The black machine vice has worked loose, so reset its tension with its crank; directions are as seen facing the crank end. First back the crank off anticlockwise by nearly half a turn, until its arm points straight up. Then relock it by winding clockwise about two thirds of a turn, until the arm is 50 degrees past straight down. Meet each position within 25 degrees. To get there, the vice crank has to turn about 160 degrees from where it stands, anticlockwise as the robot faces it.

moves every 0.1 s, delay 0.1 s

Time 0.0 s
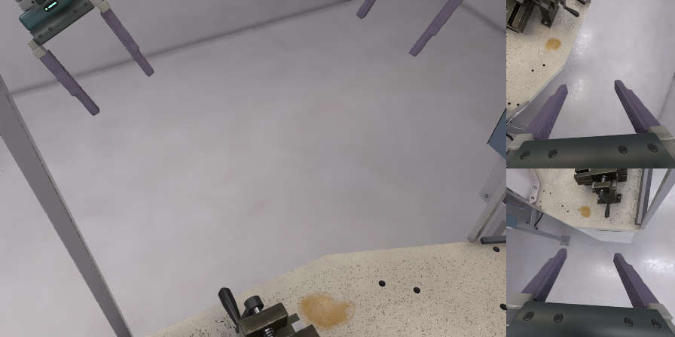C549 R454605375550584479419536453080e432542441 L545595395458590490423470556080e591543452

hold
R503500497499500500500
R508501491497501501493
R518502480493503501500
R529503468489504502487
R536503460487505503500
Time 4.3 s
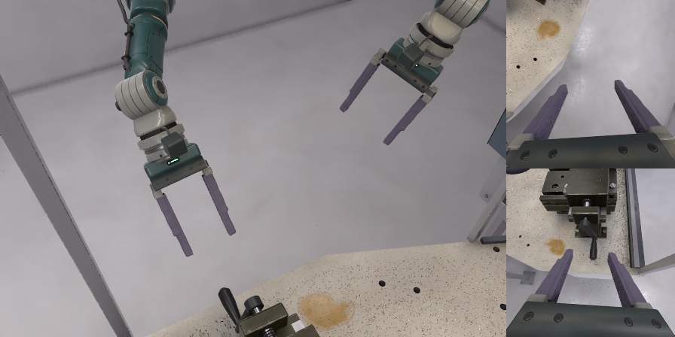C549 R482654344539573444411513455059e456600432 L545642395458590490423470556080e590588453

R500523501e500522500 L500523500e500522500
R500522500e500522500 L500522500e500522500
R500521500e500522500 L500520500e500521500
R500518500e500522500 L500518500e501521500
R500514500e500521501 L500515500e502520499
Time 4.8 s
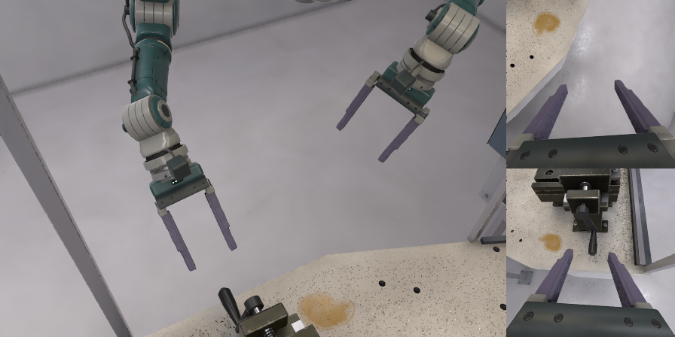C549 R482665344539573444411513455059e456611432 L545653395458590490423470556080e590599453

R500509500e500514500 L500510500e501513499
Re500506500
R500502500
hold
hold
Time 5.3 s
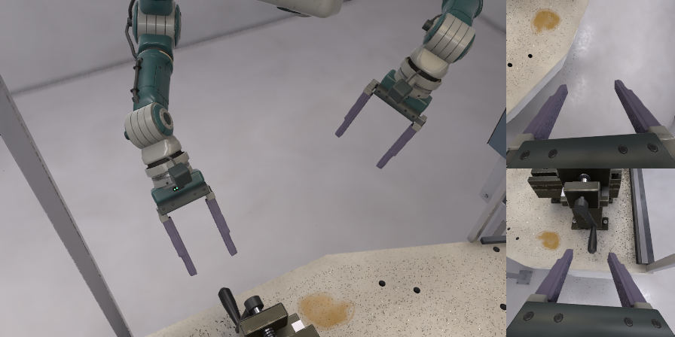C549 R482668344539573444411513455059e456614433 L545655395458590490423470556080e591603452

hold
R502505497
R504511494500500500493
R507520488
R510529484500500501487
R512533480
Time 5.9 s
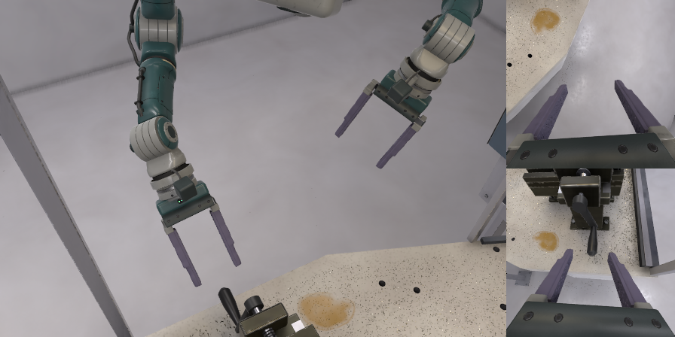C549 R485675340539573444411513455059e458616427 L545655395458590490423470556080e591603452

R513533480500500501483
R512529481
R510525484500501500497
R507518488
R505512492
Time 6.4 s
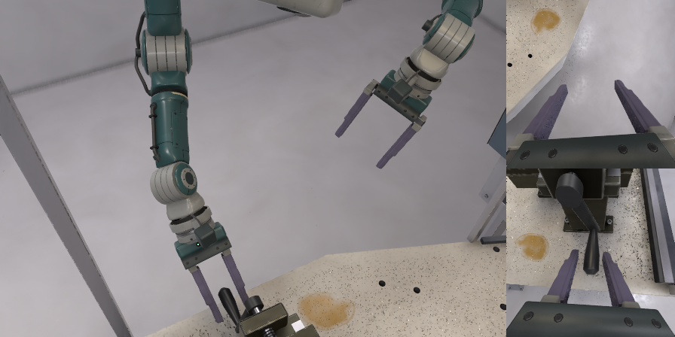C549 R491689331538573444411513456040e463616412 L545655395458590490423470556080e591603453

hold
R501502499
hold
R500500500500500500460
hold
R500500500
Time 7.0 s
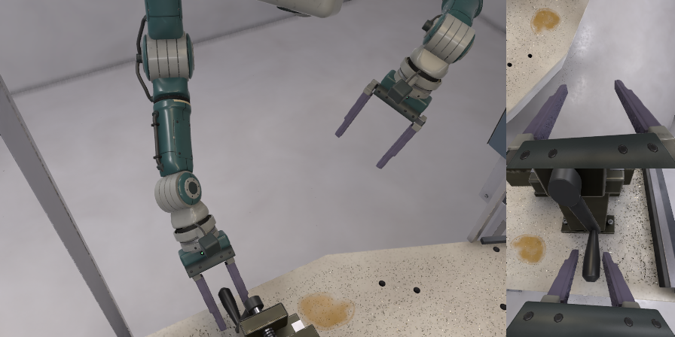C549 R491690330538573444411513456040e463615410 L545655395458590490423470556080e591603452

hold
hold
hold
hold
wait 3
R496498498500500502500
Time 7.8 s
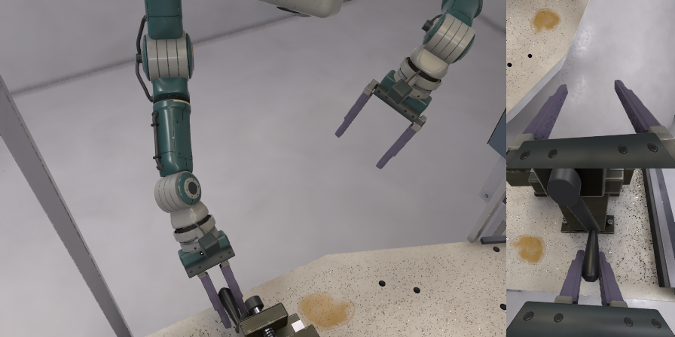C549 R491690330538573444411513456022e463615410 L545655395458590490423470556080e591603452

R490495495499500503500
R482489491497500506500
R476481488495500508500 L499500499
R477475489495500510500
R482471491495500510500
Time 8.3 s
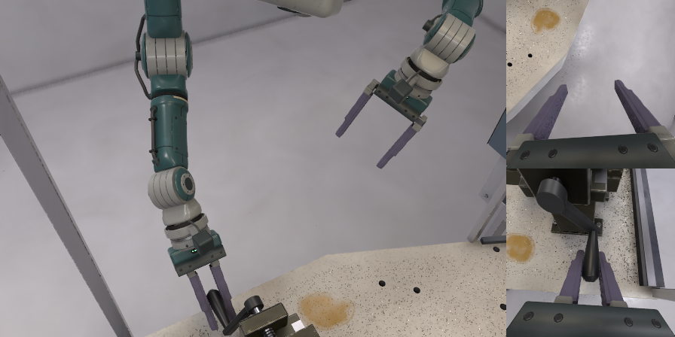C549 R484685327530574440411500455022e462616413 L545655395458590490423470556080e591603452

R487467493495500510500e501501514
R493465496495500509500
R500465499496500506500
R507463503
R514464507500499497500
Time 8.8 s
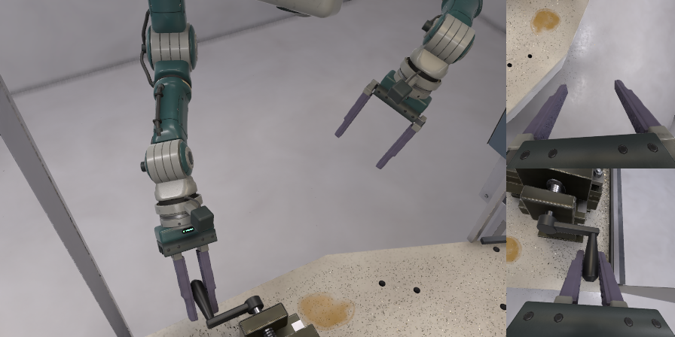C549 R480668325519574435411485457022e465616419 L545655395458590490423470556080e591603452

R519468509502499494500
R523474511503499492500e517499505
R527482512503500492500
R529485514503499492500
R530490515504499492500e509499506
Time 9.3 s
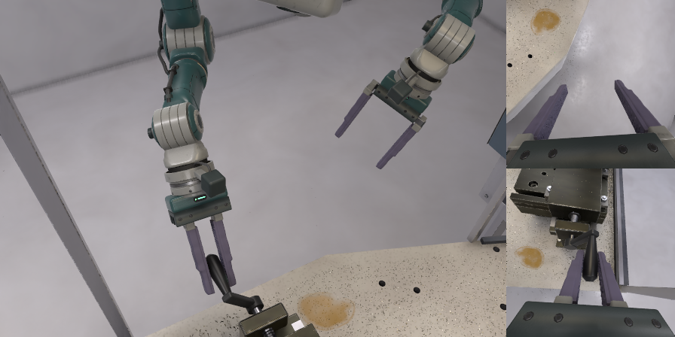C549 R489655329525574437410494456022e472616422 L545655395458590490423470556080e590603452

R526496513504499493500e505500505
R519502509503499495500e503500503
R513504506502499496500
hold
R505504503
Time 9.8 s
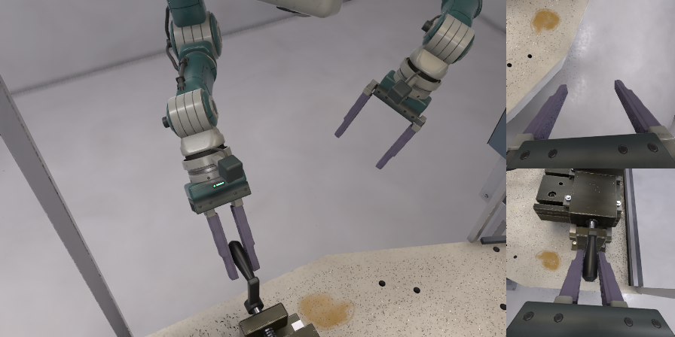C549 R495653332530574440410500456022e474616424 L545655395458590490423470556080e591603452

hold
hold
R497504499500500500500
R489505495500500501500
R478510490499500504500
R470516486497500507500
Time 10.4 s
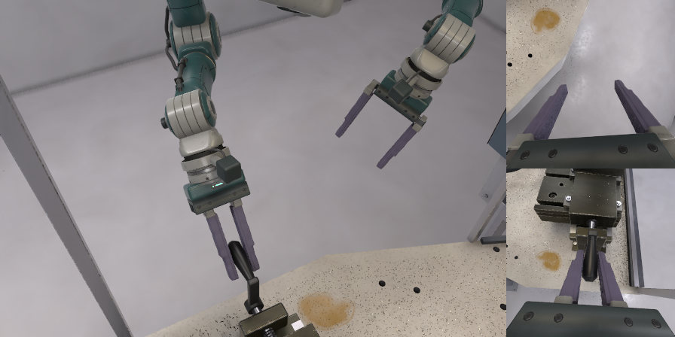C549 R493654331529574439410499456022e472616422 L545655395458590490423470556080e591603452

R471524487497500508500
R474529488496500509500
R481535492497500509500
R487544494498500506500e492500492
R498542500501500499500e491500489
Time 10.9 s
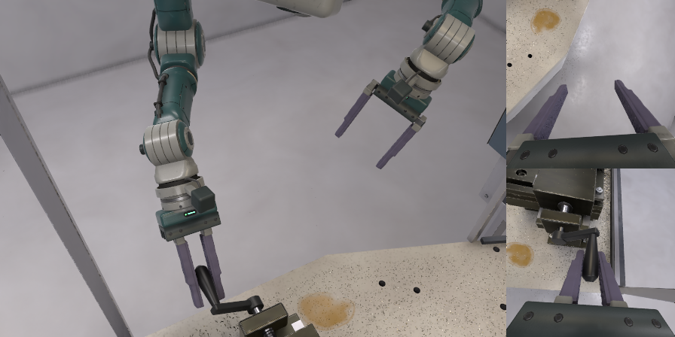C549 R480666325520573435411486456022e466616419 L545655395458590490423470556080e591603452

R508544503504499493500
R516536508507499489500
R522533511507500488500
R527527514507500488500
R533525517507500488500
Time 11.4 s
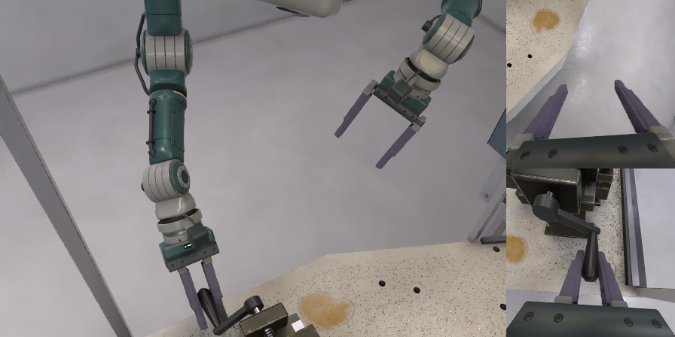C549 R485685327531574440410502456022e463616412 L545655395458590490423470556080e591603452

R537515519507499487500
R541508520507499486500
R539501519506500488500
R532497516504500491500
R522497511503499495500
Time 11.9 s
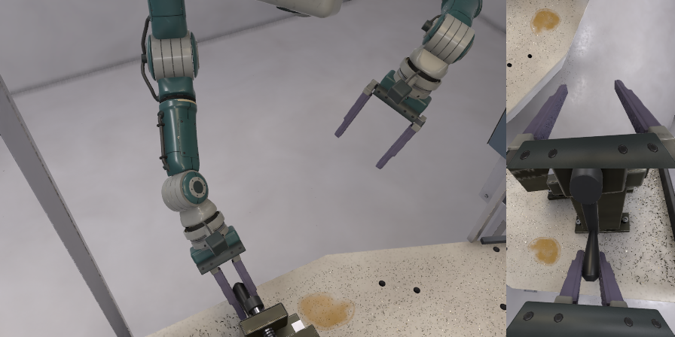C549 R500690335547571448413526458022e466616411 L545655395458590490423470556080e591603452

hold
hold
hold
R530488515
R546479523
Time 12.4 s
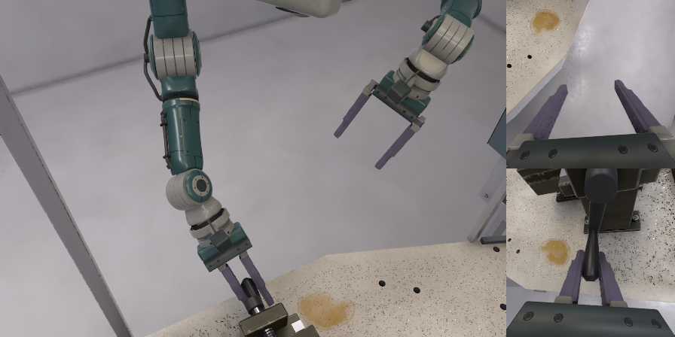C549 R502690336549571449414529458022e468616413 L544655395458590490423470556080e591603452

R543485520
R505501502500500500500
hold
hold
R505501502
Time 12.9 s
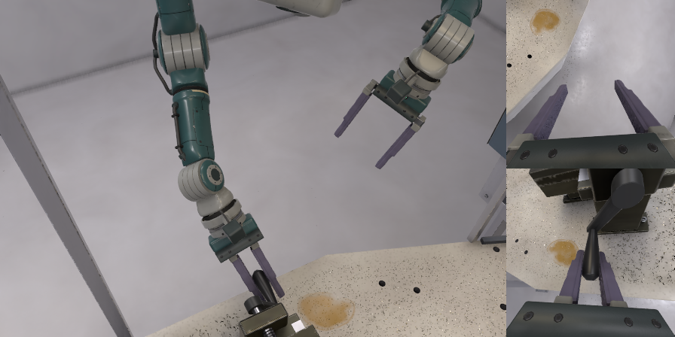C549 R506687338548571449414528458022e469616416 L545655395458590490423470556080e591603452

hold
R505501502500500499522
hold
hold
R505501502501499500500
hold
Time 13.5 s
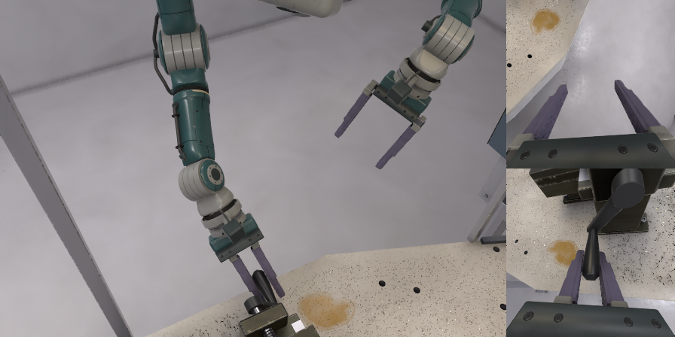C549 R507688339549571449414529458031e470616416 L545655395458590490423470556080e591603452

hold
R499500500500501500510
R497497503
R494492507500500500513
R488484515
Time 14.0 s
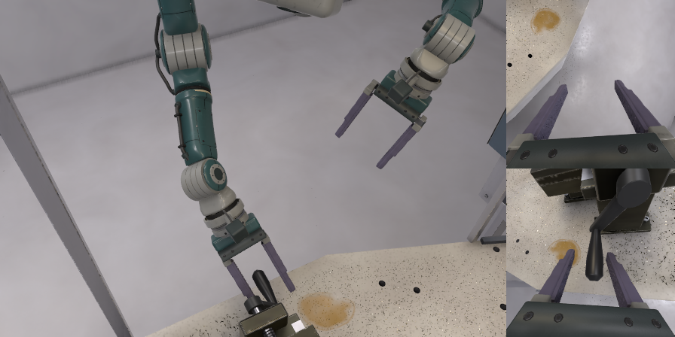C549 R507687339548571449414529458058e469616418 L545655395458590490423470556080e591603452

R481477523500500500514
R476474531
R475475535500500500506
R480481530
R487488521
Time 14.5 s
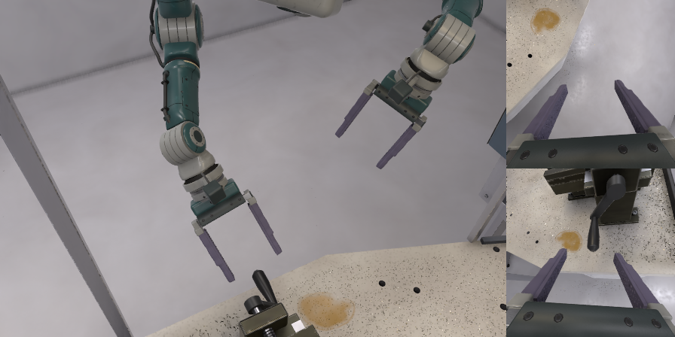C549 R496675352548572449414528458080e464614437 L545655395458590491423470556080e591603452

R494494511
hold
hold
hold
hold
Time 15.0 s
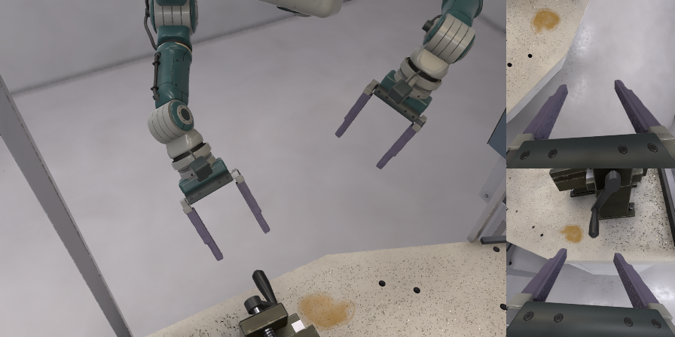C549 R494673357548571449414529458080e463613440 L545655395458590490423470556080e591603452

hold
hold
hold
hold
hold
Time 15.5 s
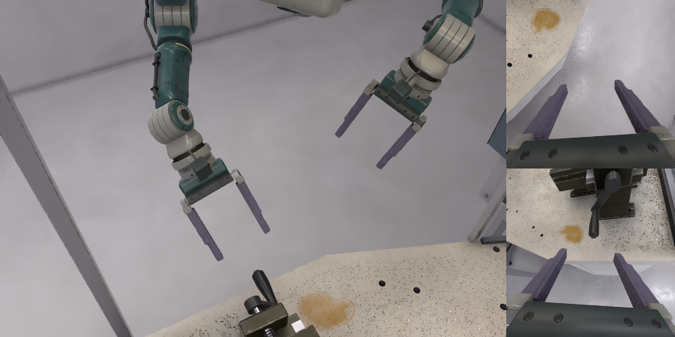C549 R494673357548571449414529458080e463613440 L545655395458590490423470556080e591603452

hold
hold
hold
hold
hold
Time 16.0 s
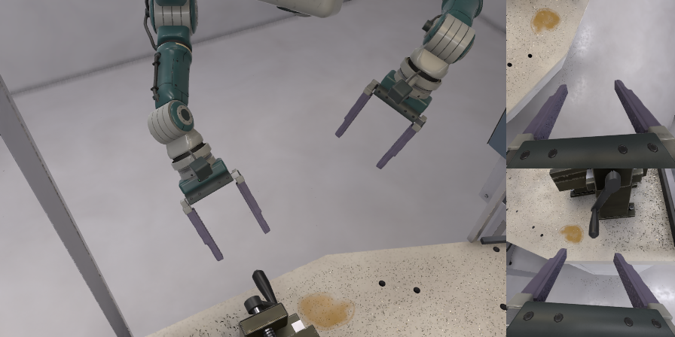C549 R494673357548571449414529458080e463613440 L545655395458590490423470556080e591603452

done
